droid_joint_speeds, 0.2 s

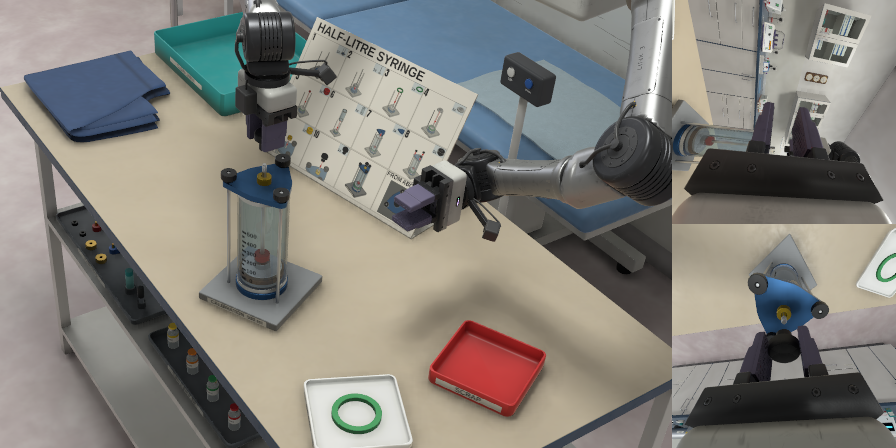R joints 70 20 -81 82 71 -89 -114, 567 -66 324, 0 0 -100, 10 99 0, 34. L joints 55 35 -119 110 -47 -95 29, 458 154 258, 100 -1 0, 0 0 100, 26. Torso joints 615. Base. Camera 1433 1037 1191, -55 -59 -59, -76 65 6

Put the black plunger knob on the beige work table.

[-0.09, 0.12, 0.07, 0.29, -0.06, -0.08, 0.83, 0.77, -0.01, -0.01, 0.00, 0.00, 0.00, -0.01, 0.00, 0.72, 0.000, 0.000, 0.000, 0.00]
